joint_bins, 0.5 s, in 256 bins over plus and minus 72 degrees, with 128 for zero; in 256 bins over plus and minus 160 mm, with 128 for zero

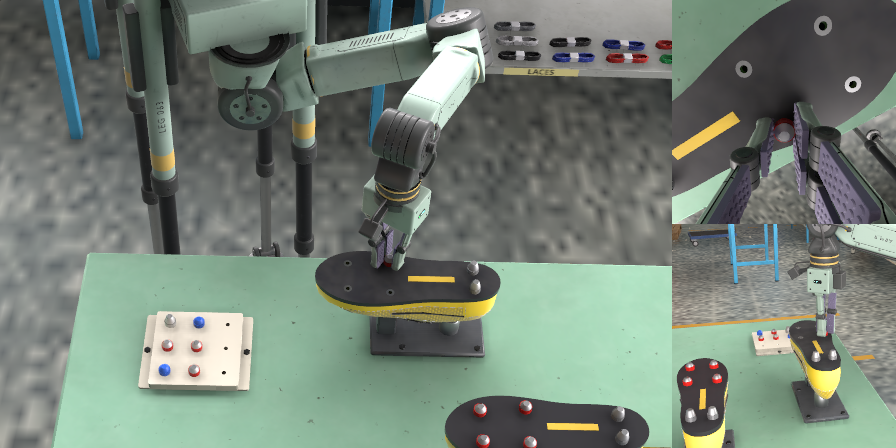R joints -72 108 67 110 65 104 9, 629 95 157, 0 0 -100, -80 -60 0, 15. Torso joints 555. Base. Camera 1590 -389 1460, -61 25 -76, 34 94 4

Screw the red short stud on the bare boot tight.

128 128 128 127 128 129 229 17 127 128 128 128
